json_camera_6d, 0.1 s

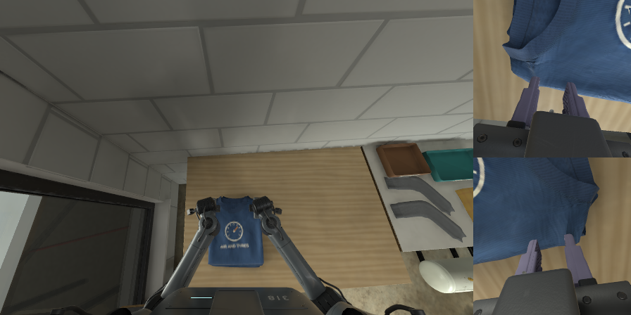R 106 278 868, 0 36 93, 0 -93 36, 34. L -125 280 867, 0 36 93, 0 93 -36, 34. Base. Head 0 69. Camera 1011, 0 -36 -93
{"right": {"position": [0.106, 0.278, 0.868], "rotation": [-1.000, -0.001, 0.000, 0.001, -0.931, 0.364], "gripper": 0.034}, "left": {"position": [-0.125, 0.280, 0.867], "rotation": [1.000, 0.001, 0.000, -0.001, 0.932, -0.362], "gripper": 0.034}, "base": [0.000, 0.000, 0.000], "head": [0.000, 1.199]}

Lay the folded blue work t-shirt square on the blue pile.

{"right": {"position": [0.109, 0.307, 0.847], "rotation": [-1.000, -0.001, 0.001, 0.001, -0.931, 0.364], "gripper": 0.039}, "left": {"position": [-0.126, 0.310, 0.846], "rotation": [1.000, 0.000, -0.001, 0.000, 0.932, -0.363], "gripper": 0.039}, "base": [0.000, 0.000, 0.000], "head": [0.000, 1.198]}
